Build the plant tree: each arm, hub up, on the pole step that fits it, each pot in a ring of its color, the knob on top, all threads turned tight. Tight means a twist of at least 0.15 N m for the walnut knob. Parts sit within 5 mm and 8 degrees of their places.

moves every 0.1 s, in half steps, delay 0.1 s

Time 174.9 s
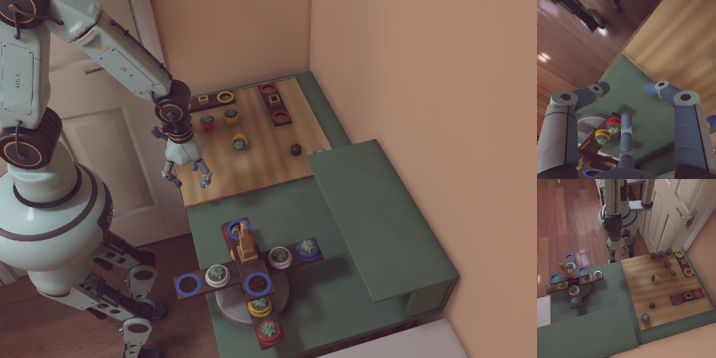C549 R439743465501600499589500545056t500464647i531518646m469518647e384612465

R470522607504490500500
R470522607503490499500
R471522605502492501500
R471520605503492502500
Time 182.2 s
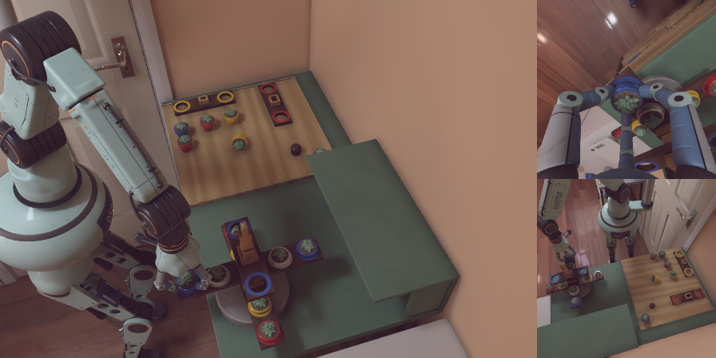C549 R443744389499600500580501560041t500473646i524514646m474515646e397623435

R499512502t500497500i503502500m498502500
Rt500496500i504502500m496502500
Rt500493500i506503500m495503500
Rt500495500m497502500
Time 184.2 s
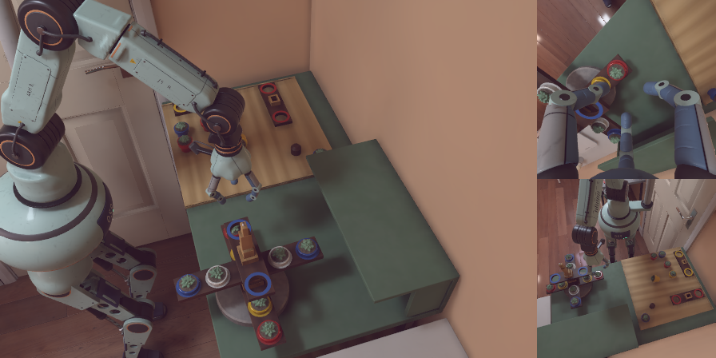C549 R471730442499600500581501558056t500465646i531518646m468518646e399619456

R556512595501514498500
R557514593503516499500
R559518594503516499500
R560520592501516498500
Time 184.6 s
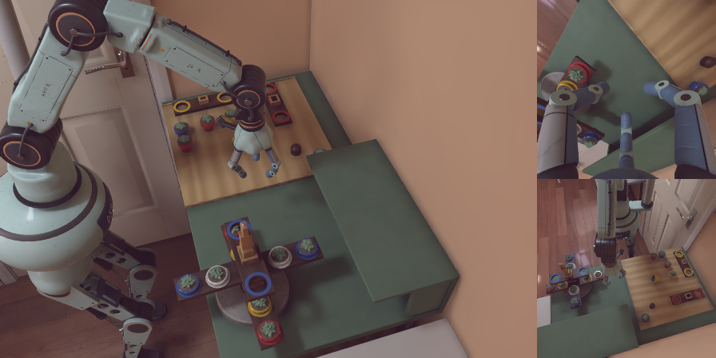C549 R483732463499600500587501549056t500465646i531518646m468518646e407625463

R560522588501516498500
R563526587501518498500
R567528585501518498500
R568532579501516498500
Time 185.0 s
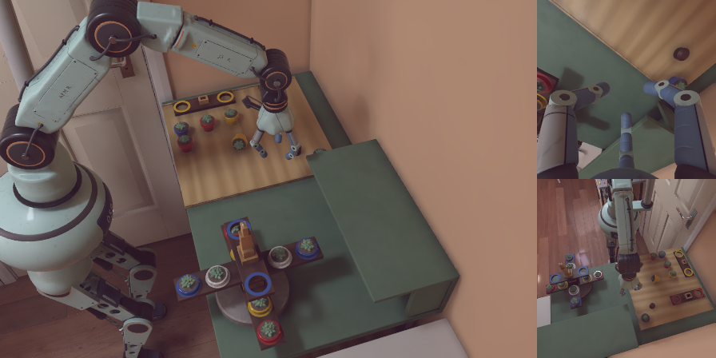C549 R496737482500600499593501538056t500465646i531518646m468518646e418635471

R571538575503514499500
R573544568503514499500
R576550560501514498500
R576556548501510498500
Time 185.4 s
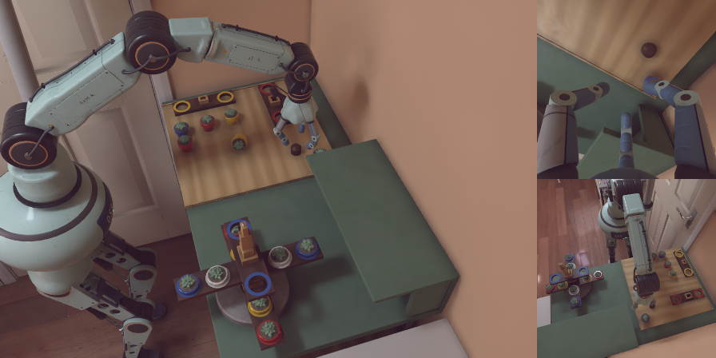C549 R512746499499600500596501527056t500465646i531518646m468518646e431652480

R572558536
R556550519
R538540507
R519520500
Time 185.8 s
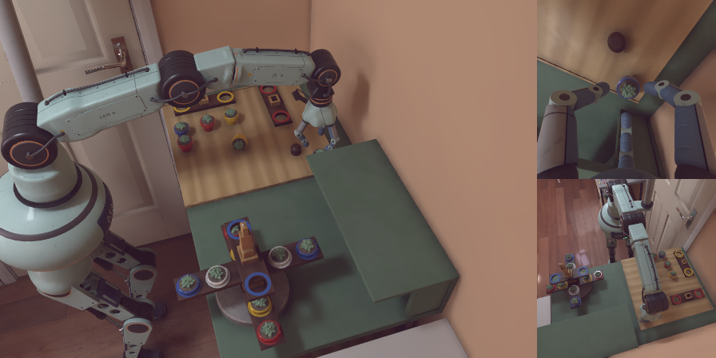C549 R526758506499600500597501524056t500465646i531518646m468518646e442687485

hold
R503500499
hold
hold
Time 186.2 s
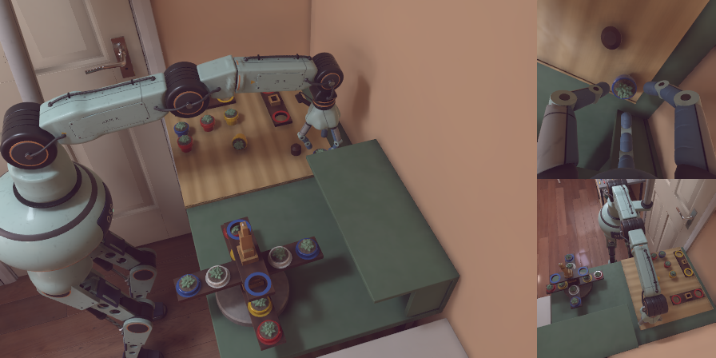C549 R527758506500600500597500524056t500465646i531518646m468518646e443689485

hold
hold
R500510496
R500522493
R500534493
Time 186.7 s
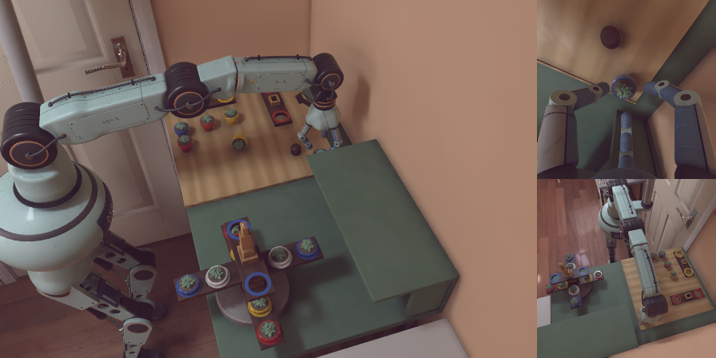C549 R527760505500600500597500524056t500465646i531518646m468518646e443689485

R500540496t500505500i495497500m505497500
R499538497t500502500i496498499m504498499
R500528500t500512496i484491494m516491494
R500512500t500504500i496498500m504498500
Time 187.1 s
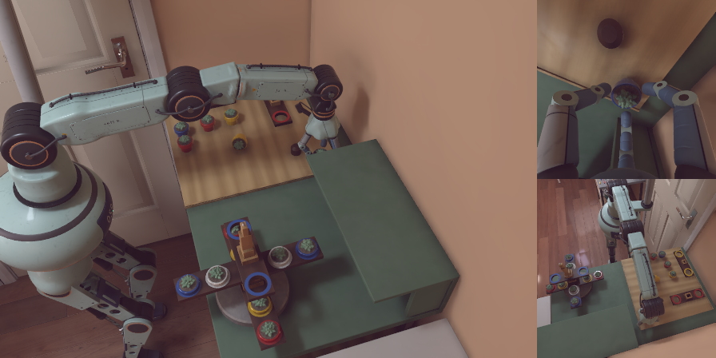C549 R527767504500600500597500524049t500468646i528516646m471516646e443692485

R500504500t500498501i501501501m499501501
Rt500510497i486492495m514492495
Rt500523490i472483484m529483484
R502498501t500530485i465480476m535480476
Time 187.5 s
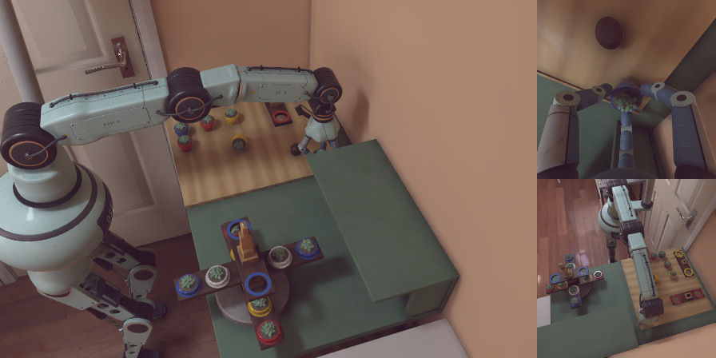C549 R527769504500600500597500524043t500470646i525515646m475515646e443693485

R500482500i466481478m534480478
R500462500
R499432494t500528486
R499412487
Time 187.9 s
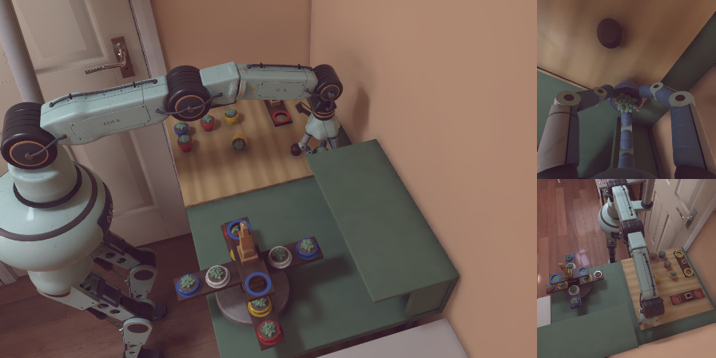C549 R527763504500600500597500524040t500471645i524514645m476514645e443688484

R495400473
R492402460
R492404445
R490418434
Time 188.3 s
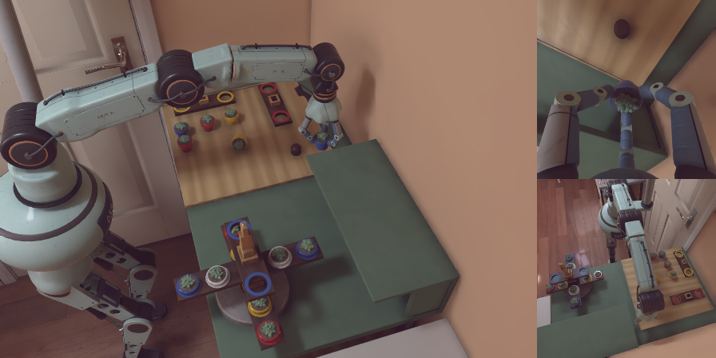C549 R526742498500600500597500524040t500471645i524514645m476514645e440673480

R487428423
R484438414
R482448406
R481458403
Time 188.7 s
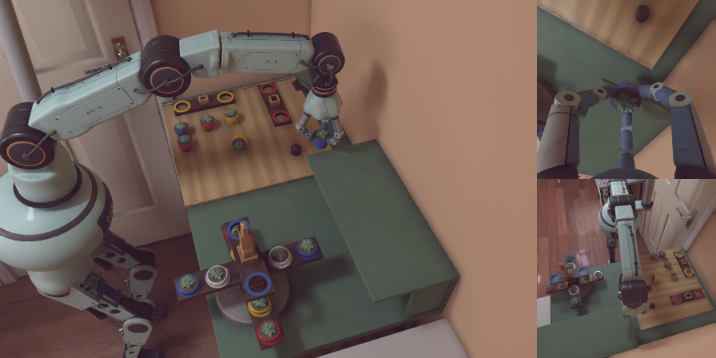C549 R523727480500600501597500524040t500471645i524514645m476514645e436659470

R480468400
R479474395
R478480396
R478484396
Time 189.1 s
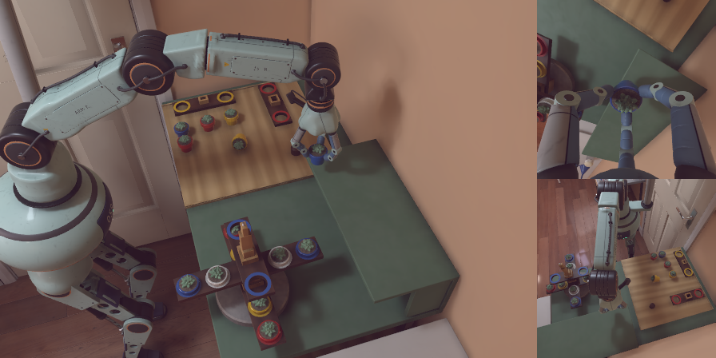C549 R519721461500600501597500524040t500471645i524514645m476514645e433652462

R475490397
R472492395498500499500
R471496396
R469498395
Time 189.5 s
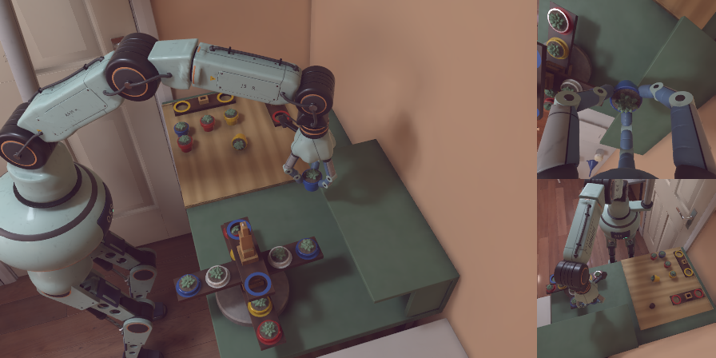C549 R513718435500600501597499524040t500471645i524514645m476514645e428646450

R465502398
R463504398
R459504401
R454506405
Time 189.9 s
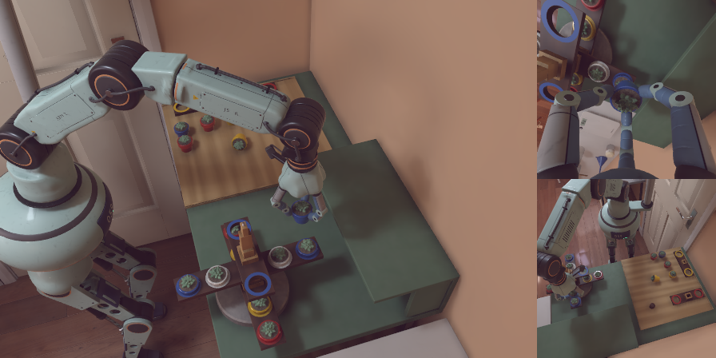C549 R507719415500600501597499524040t500471645i524514645m476514645e425645442

R446508406
R441512410i466482479m533479478
R437514420
R433514429
